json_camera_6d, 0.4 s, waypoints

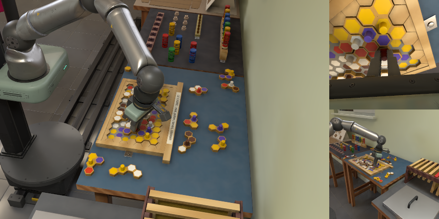R -97 55 1046, -26 62 74, -57 52 -63, 11. Base. Camera 779, 6 -74 -67
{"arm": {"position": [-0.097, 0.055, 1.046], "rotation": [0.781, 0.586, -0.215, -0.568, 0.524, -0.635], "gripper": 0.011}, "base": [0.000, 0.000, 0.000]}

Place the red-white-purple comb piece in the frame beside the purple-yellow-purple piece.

{"arm": {"position": [-0.097, 0.056, 1.048], "rotation": [0.781, 0.586, -0.216, -0.568, 0.524, -0.635], "gripper": 0.026}, "base": [0.000, 0.000, 0.000]}
